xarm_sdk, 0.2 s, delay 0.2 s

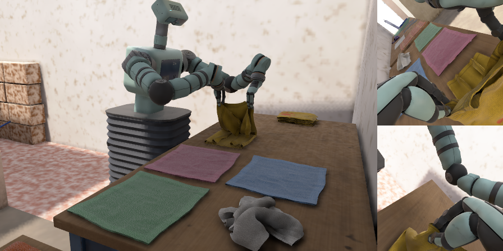R 390 -12 961, 0 22 -98, 0 98 22, 0, tips 12 29 105, 18 41 105, 4 42 106. L 538 -14 961, 0 12 -99, 0 99 12, 0, tips 12 -33 104, 18 -45 105, 4 -47 105. Base. Camera 888 -1348 1214, -43 87 -25, 89 45 1
right.set_servo_cartesian([389.6, -12.5, 961.5, 167.4, -0.1, -179.9])
right.set_gripper_position(2)
right.move_thumb(11.8, 29.1, 104.9)
right.move_index(17.9, 41.4, 104.9)
right.move_middle(3.5, 42.4, 105.6)
left.set_servo_cartesian([538.2, -14.2, 961.4, 172.8, -0.1, -179.8])
left.set_gripper_position(5)
left.move_thumb(12.1, -32.6, 104.4)
left.move_index(17.8, -44.7, 105.4)
left.move_middle(3.5, -46.6, 105.1)
base.move(0.0, 0.0, 0.0)

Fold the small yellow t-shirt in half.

right.set_servo_cartesian([389.4, -43.2, 934.7, 163.7, -0.2, -179.9])
right.set_gripper_position(0)
right.move_thumb(12.6, 30.4, 104.7)
right.move_index(17.7, 39.9, 104.3)
right.move_middle(3.8, 41.0, 104.8)
left.set_servo_cartesian([537.5, -45.6, 934.7, 170.6, 0.1, -179.9])
left.set_gripper_position(0)
left.move_thumb(12.4, -33.3, 103.7)
left.move_index(17.7, -43.7, 105.0)
left.move_middle(3.6, -46.5, 105.1)
base.move(-0.1, 0.0, 0.0)
